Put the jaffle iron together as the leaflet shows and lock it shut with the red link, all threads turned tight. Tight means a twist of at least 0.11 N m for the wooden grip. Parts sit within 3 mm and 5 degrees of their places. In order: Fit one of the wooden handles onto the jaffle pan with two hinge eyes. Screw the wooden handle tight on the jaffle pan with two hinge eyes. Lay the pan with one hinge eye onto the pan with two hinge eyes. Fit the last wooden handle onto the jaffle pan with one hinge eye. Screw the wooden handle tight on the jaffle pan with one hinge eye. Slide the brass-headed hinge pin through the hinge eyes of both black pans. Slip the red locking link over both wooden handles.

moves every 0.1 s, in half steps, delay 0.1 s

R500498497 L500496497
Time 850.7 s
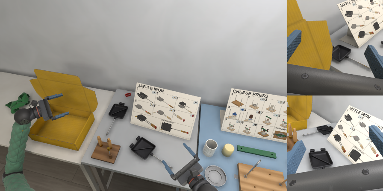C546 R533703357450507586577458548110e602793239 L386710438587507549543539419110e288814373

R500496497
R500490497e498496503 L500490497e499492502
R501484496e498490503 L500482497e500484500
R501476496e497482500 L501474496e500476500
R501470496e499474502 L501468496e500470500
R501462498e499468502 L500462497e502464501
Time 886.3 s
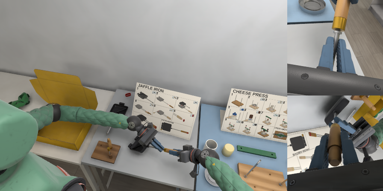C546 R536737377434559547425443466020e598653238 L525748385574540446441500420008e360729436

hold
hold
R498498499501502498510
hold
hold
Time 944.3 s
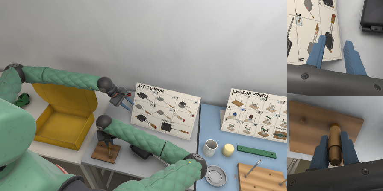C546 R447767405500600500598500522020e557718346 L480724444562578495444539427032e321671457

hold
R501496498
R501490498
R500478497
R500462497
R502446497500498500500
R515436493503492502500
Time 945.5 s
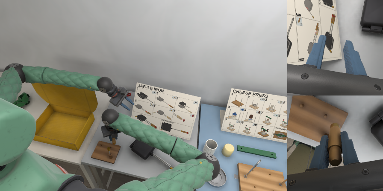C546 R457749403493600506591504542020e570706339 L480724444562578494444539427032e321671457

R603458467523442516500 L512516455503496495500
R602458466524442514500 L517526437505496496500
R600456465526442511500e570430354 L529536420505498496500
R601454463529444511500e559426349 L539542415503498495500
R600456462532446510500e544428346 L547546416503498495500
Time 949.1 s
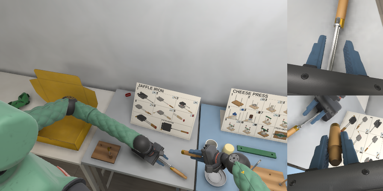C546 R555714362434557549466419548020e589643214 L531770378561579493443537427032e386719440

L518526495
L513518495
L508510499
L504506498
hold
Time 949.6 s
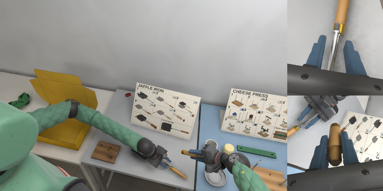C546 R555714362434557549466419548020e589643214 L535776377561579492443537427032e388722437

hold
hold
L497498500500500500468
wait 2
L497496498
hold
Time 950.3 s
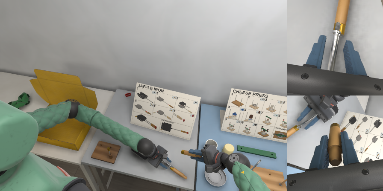C546 R555714362434557549466419548020e589643214 L535776377561579492443537427032e388722437

hold
hold
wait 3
L500490503498498496500
L501478506495496494500
L499460504489498488500e485498507
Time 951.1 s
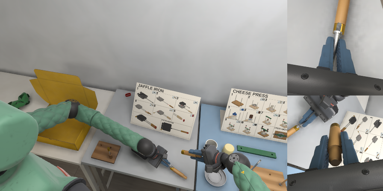C546 R555714362434557549466419548020e589643214 L535775378562578492444537426008e387722437

L495446504487500481500e473498508
L492440504486500478500e464500506
L488438506484500477500e459502506
L485436507484500477500
L483440510483500479500
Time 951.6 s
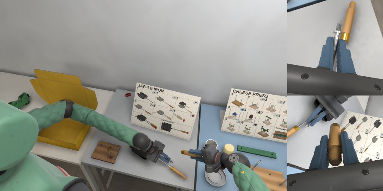C546 R555714362434557549466419548020e589643214 L534763379573566484450536421008e379723439

R493500503 L482440512483500479500
R485506507501498498500 L478442514484500477500
R473516518502498497500 L475444514484500477500e457494506
R466524525504498498500 L474448516485500480500
R460532533504498498500 L477456516487500481500
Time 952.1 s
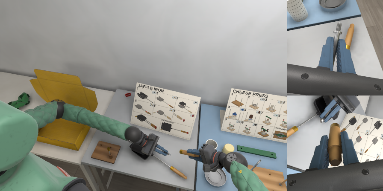C546 R552716364434557549465419547020e590645216 L530749382585547475457533416008e365724439

R459534537504498498500 L480466511490500486500
R465532539502498497500 L485476507492500490500
R474530538 L489484505
R479522530 L493492503500500497500
R484516523
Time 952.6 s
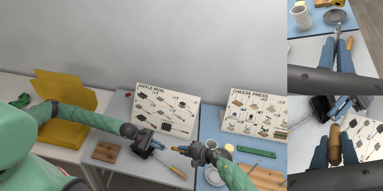C546 R543726374434557549463419545020e595656228 L526741385590534472461530413008e357724439

R488508514
R491502506
hold
R496498499
hold
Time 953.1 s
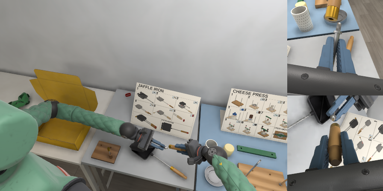C546 R542728377435557550463419545020e595658231 L526741385590534472461531413008e357724439

hold
R493496495
R491494491
R488494486
R486496485
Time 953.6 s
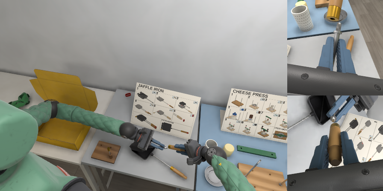C546 R541728376435557550463419545020e595657230 L526742385590534472461531413008e357724439

R486496488
R487498494
R490500498500500497500
R489502502
R489504505
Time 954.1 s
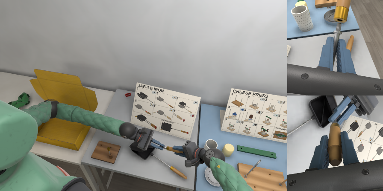C546 R538728374435557550462419545020e595656229 L526742385590534472461531413008e357724439

R488506506
R489504505
R491502503495504504500
R494498501471526524500
R496498499443550543500e505502511
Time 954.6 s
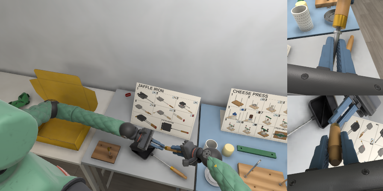C546 R536730376435558549466420548020e595658231 L526742385590534472461531413008e357724439

R496496499429562553500
R496496499428566555500
R496496499427566556500
R497496500427566556500
R497496500427566556500
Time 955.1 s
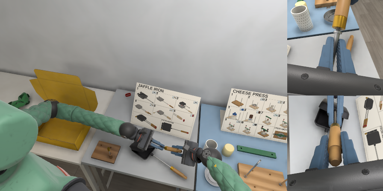C546 R536730376435558549536467587020e595657231 L526742385590534472461531413008e357724439

R498498499427566556500
R497498498427566556500
R496496499427568556500e504498512
R496496499428566555500
R497496500428566555500
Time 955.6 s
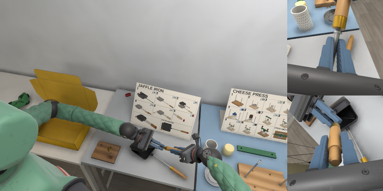C546 R536730376435558549576546547020e596656232 L526742385590535472461531413008e357724439

R498498499425566555500
R498496499425566555500
R497496498428566555500
R497496498428566555500
R496496499428564555500
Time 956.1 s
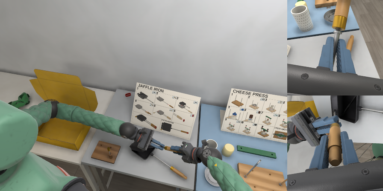C546 R536730376435558549549582469020e596656232 L526742385590535472461531413008e357724439

R496496499425566555500
R496496499425566555500
R497498498427566556500e504496515
R497498498428564555500
R497496500425566555500
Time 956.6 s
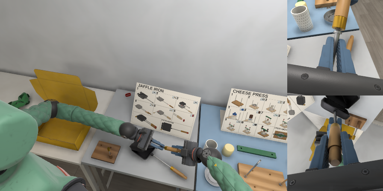C546 R536730376435557550470540414020e596654232 L526742385590535472461531413008e357724439

R496496499425566555500
R497496498427568556500
R497498498427568556500
R497496500427566556500
R497496500445548540500
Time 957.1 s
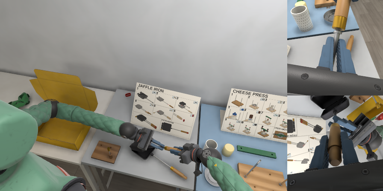C546 R536730376435558549425460448020e596654233 L526742385590535472461531413008e357724439

R497496500473524521500
hold
R497496498500502500500
hold
hold
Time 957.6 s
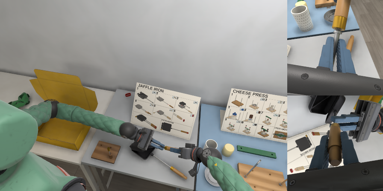C546 R536730376435558549425442469020e596654233 L526742385590534472461531413008e357724439

R497496500501500498510
hold
R498498499500500500500
R497498498
hold
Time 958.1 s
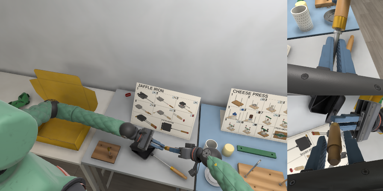C546 R536730376435558549425442469030e596654233 L526742385590535472461531413008e357724439

R496496499519484487500
R496496499547458464500
R498498499567442449500
R498496499572438445500
R497498498576434443500
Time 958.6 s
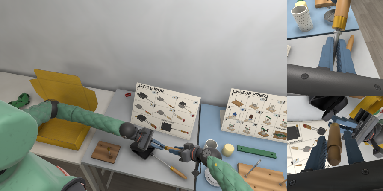C546 R536730376435558549430479432030e596655232 L526742385590535472461531413008e357724439

R496496499573434444500
R497496500573436444500
R498496499573436444500e503502509
R497496498573434444500
R497496500573434444500
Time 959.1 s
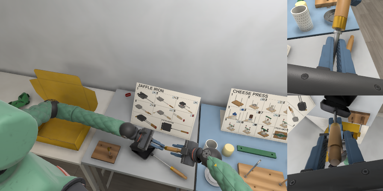C546 R536730376435558549480550416030e596655232 L526742385590535472461531413008e357724439

R496498499575434445500
R498498499575436445500
R497496498576434443500
R497496498573436444500
R496496499573434444500
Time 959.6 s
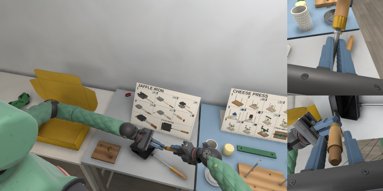C546 R536730376435558549557580482030e596656232 L526742385590535472461531413008e357724439

R497498500573434444500
R497498500575434445500
R497498498572436445500
R497496498573436444500e503502507
R496496499576434443500
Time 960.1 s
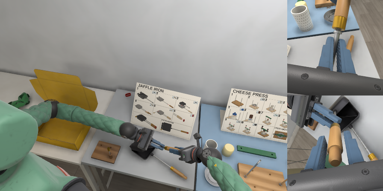C546 R536730376435558549572528563030e596657232 L526742385590535472461531413008e357724439

R497496500575434445500
R497498498572436445500
R498496499573436444500
R498496499573434444500
R497498500574434442500
